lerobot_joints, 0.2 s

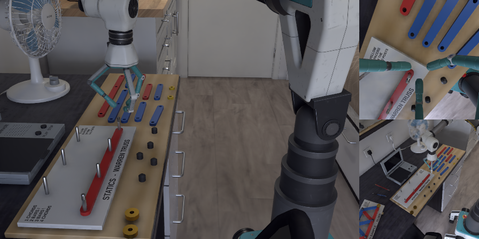R joints 118 51 -123 114 -87 70 73, 471 -191 56, 4 -2 -100, -97 23 -4, 31, tips 0 -22 167, 19 11 167, -18 11 167. Torso joints 255. Base. Camera 495 778 513, -16 -88 -44, -98 19 0
{"j1.pos": 118.0, "j2.pos": 51.0, "j3.pos": -122.8, "j4.pos": 114.0, "j5.pos": -87.3, "j6.pos": 70.0, "j7.pos": 72.7, "grip.pos": 18, "thumb_x.pos": 0.0, "thumb_y.pos": -22.5, "thumb_z.pos": 167.1, "index_x.pos": 18.7, "index_y.pos": 11.4, "index_z.pos": 167.5, "middle_x.pos": -18.4, "middle_y.pos": 10.8, "middle_z.pos": 166.9, "t1.pos": 255.5, "forward.pos": 0.0, "left.pos": 0.0, "turn_left.pos": 0.0}

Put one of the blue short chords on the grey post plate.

{"j1.pos": 120.1, "j2.pos": 61.7, "j3.pos": -124.8, "j4.pos": 115.5, "j5.pos": -88.2, "j6.pos": 72.5, "j7.pos": 64.5, "grip.pos": 18, "thumb_x.pos": 0.0, "thumb_y.pos": -22.5, "thumb_z.pos": 167.2, "index_x.pos": 18.4, "index_y.pos": 11.6, "index_z.pos": 167.4, "middle_x.pos": -18.5, "middle_y.pos": 10.7, "middle_z.pos": 166.8, "t1.pos": 255.3, "forward.pos": 0.0, "left.pos": 0.0, "turn_left.pos": 0.0}
